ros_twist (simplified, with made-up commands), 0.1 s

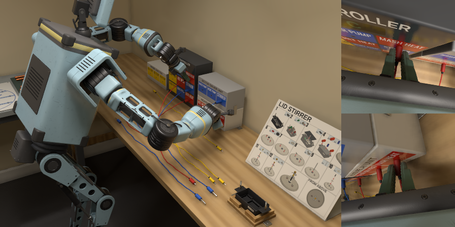R 610 -340 48, 63 49 -59, -4 -75 -66, 12. L 622 -65 172, 59 -4 -81, -4 -100 1, 13. Base. Camera -507 -1606 970, 49 74 -47, 83 -55 0

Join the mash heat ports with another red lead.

right_twist: {linear: {x: 0.001, y: 0.001, z: 0.004}, angular: {x: 0.02, y: -0.01, z: 0.01}}
right_gripper: {position: 0.026}
left_twist: {linear: {x: 0.003, y: 0.001, z: -0.002}, angular: {x: -0.02, y: 0.02, z: -0.02}}
left_gripper: {position: 0.026}
cmd_vel: {linear: {x: -0.004, y: 0.001}, angular: {z: 0.00}}
